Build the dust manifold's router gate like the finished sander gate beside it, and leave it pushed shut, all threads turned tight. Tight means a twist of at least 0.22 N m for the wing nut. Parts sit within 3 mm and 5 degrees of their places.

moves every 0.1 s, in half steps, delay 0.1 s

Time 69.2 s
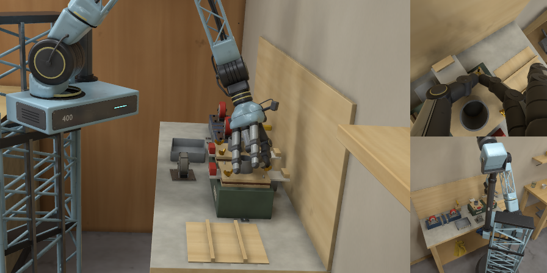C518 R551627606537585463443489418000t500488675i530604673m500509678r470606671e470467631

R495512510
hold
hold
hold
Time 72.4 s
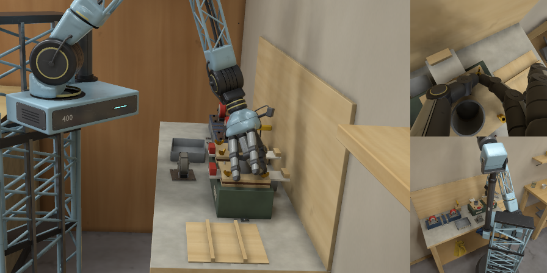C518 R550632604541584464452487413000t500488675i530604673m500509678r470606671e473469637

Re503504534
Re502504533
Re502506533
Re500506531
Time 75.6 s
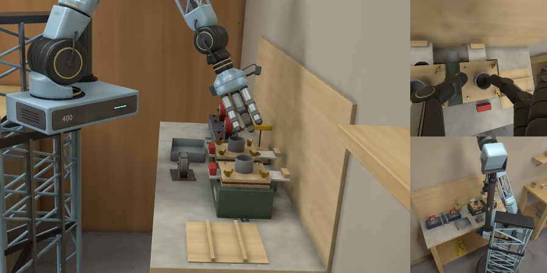C518 R540605627547586479497478402045t500464676i530618663m500533678r470624658e443456667

R448500618492430512500t500487500i500505495m500512500
R450500617493430514500t500487500i500504496m500512500
R455498620493430514500t500487500i500504496m500512500
R461498623493428514500t500487500m500512500e488488455
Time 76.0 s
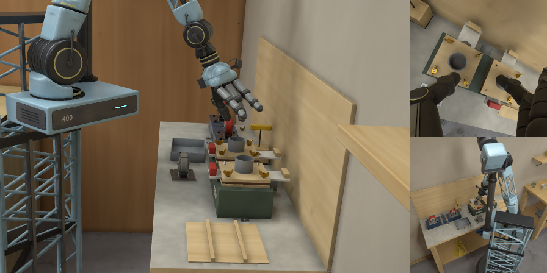C518 R530606652545589496546474415073t500450676i530620661m500547678r470625657e432450659

R468498625492428515500t500487500m500512500e504494462
R476498626492428515500t500487500m500512500e516500476
R484498629493426516500t500487500m500512500e529508491
R494500631495426515500t500486500i500505496m500512500
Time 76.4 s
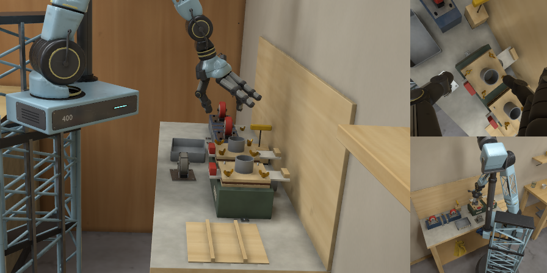C518 R524605679533594510584475452101t500436676i530621660m500561679r470625657e431449654

R504500631494428505500t500489500m500512500
R508500630493428495500t500488500m500512500
R515500632491428489500t500489500i500501499m500512499
R524500630492430488500t500487500m500512500
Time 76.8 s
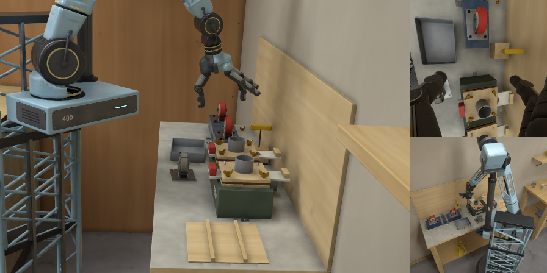C518 R524605706524595518597475503129t500423676i530625657m500575679r470625657e439452657

R533502627494430490500t500486500m500512500
R540502624494432490500t500491500m500509500
R547502623492434488500
R552502622494434487500t500498500
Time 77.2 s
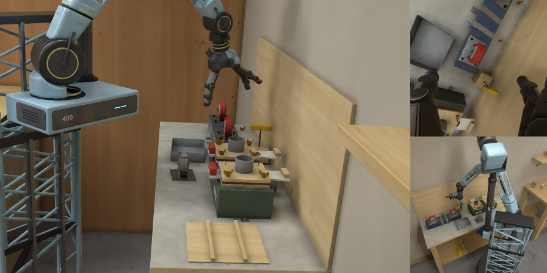C518 R532605732521595523581470551152t500408676i530625657m500590678r470625657e450458664

R555508619495436488500
R555516616495438488500t500499500
R553530615494438490500
R551542612494440490500e577584550
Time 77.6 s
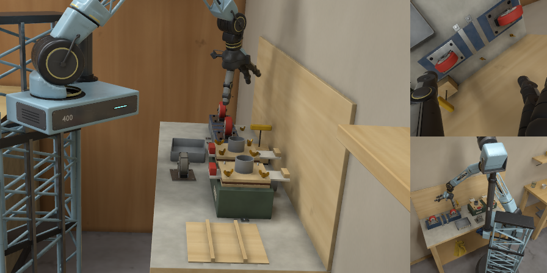C518 R543608757517595526546469584152t500407676i530625657m500590678r470625657e465470672

R547558602497446490500
R541574591497452490500
R534592574498460491500
R528608560499468493500
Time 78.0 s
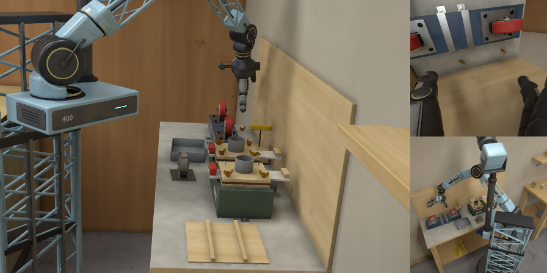C518 R552621778513596526508473596152t500407676i530625657m500590678r470625657e481489683

R518614540499480496500
R511610522500490497500
R505588509503496497500
R501564502503498497500
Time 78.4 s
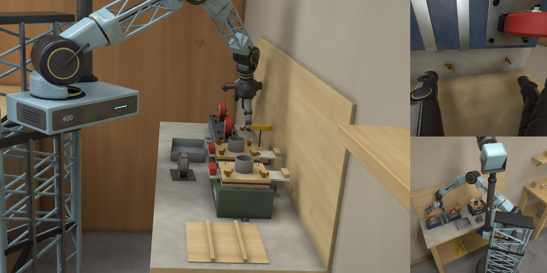C518 R556643786511596526494474596152t500407676i530625657m500590678r470625657e491508691

R499532498
R497512500
hold
hold
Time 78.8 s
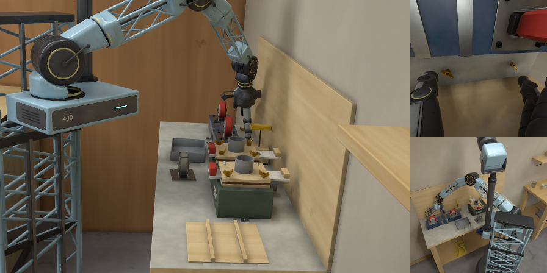C518 R556649786512595527493473596152t500407676i530625657m500590678r470625657e493513693

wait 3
R500500497
hold
hold
R499498498
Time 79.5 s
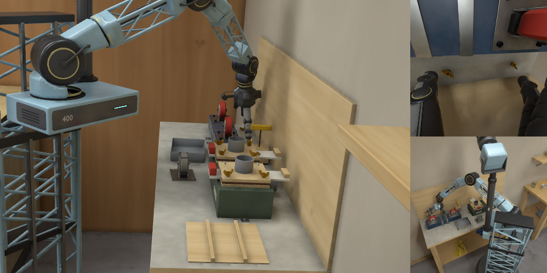C518 R556650785512595528494473596152t500407676i530625657m500590678r470625657e493513693

hold
R497502500
R494512500500496500500
R492520499501492502500
R493522498
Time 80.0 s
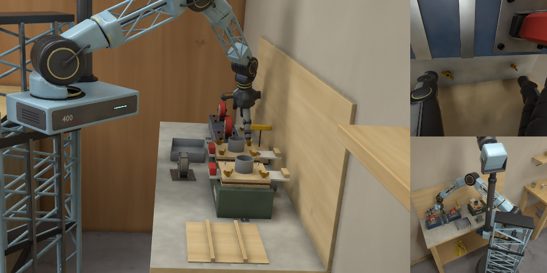C518 R555651786511595528492473596152t500407676i530625657m500590678r470625657e493513693

R497522497
R499522498
R500518503
R500508506
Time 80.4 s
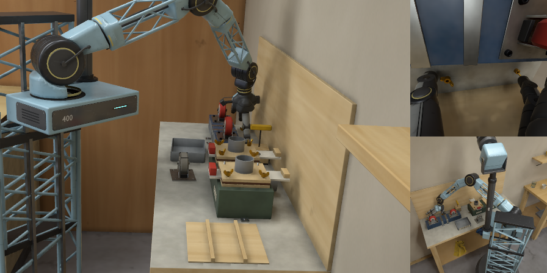C518 R555656785510595528490473596152t500407676i530625657m500590678r470625657e495517693

R499500508
R499500514t500501500
R500500516
R497500515
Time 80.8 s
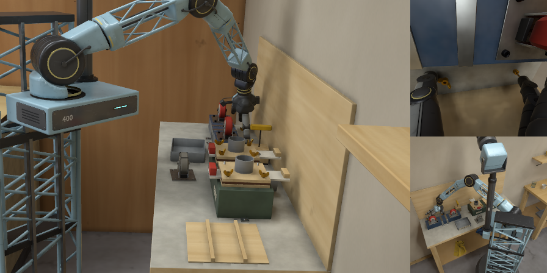C518 R555656788510595528491473596152t500407676i530625657m500590678r470625657e495518694

R498500510
R500500506
R500494500
R500484494
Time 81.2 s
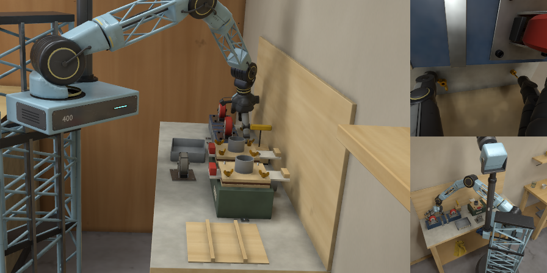C518 R554656790510595528491473596152t500407676i530625657m500590678r470625657e495519696

R501472492
R501466492
R499468496
R500482500
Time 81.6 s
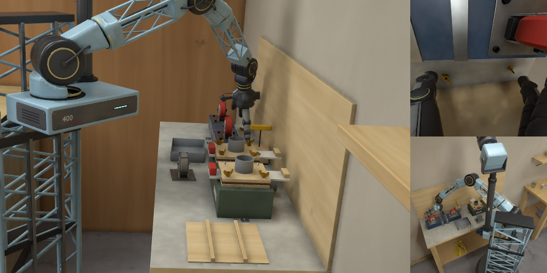C518 R555651788510595529490472596152t500407676i530625657m500590678r470625657e494516694

R500494500
R500500500
hold
R497496500t500503500m500498500
